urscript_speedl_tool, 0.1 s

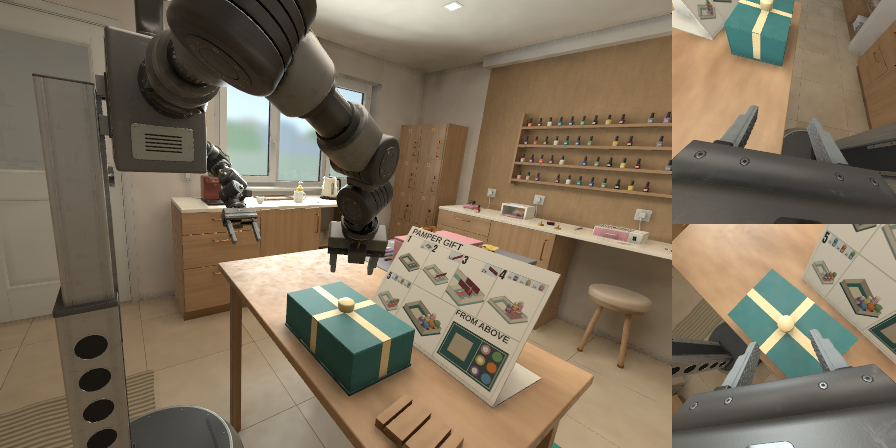R 53 235 618, 0 82 57, 100 0 0, 70. L -278 295 968, 44 62 -65, -82 -1 -57, 70. Base. Camera 466, 2 22 97, 100 -8 0

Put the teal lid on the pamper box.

halt
